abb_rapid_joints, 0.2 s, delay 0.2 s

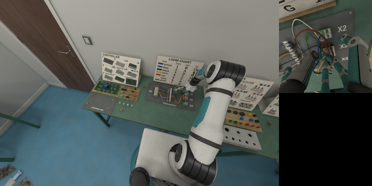R joints 10 55 84 0 41 149, 657 -103 927, 0 0 -100, -93 -37 0, 1, tips 0 -6 146, 59 -19 147, 6 8 146, -6 7 146, -110 -35 131. Torso joints 827. Base. Camera 11 204 1760, 53 14 -83, 25 -97 0
MoveAbsJ [9.8,55.4,84.1,-0.1,40.6,148.6], vmax, fine, tool0;
g_MoveTo 1.2;
Set_thumb [0.0,-6.4,145.6];
Set_index [58.6,-19.3,146.6];
Set_middle [6.4,7.6,146.0];
Set_ring [-6.2,7.3,145.8];
Set_little [-109.7,-35.4,130.6];
Set_torso [826.8];
Set_base [0.0,0.0,0.0];

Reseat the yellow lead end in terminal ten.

MoveAbsJ [9.9,55.2,83.9,-0.1,40.9,148.4], vmax, fine, tool0;
g_MoveTo 0.0;
Set_thumb [0.0,-2.4,142.7];
Set_index [58.4,-19.3,146.6];
Set_middle [-0.5,-0.6,140.1];
Set_ring [0.7,-0.8,140.0];
Set_little [-111.0,-35.8,129.3];
Set_base [0.1,-0.1,0.0];
